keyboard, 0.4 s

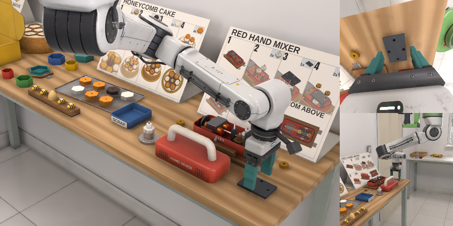R 246 688 941, 0 100 0, -65 0 -76, 72. Base. Camera 722, 2 48 88, 100 -3 0

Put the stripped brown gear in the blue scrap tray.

> a7 r68 w37 x40
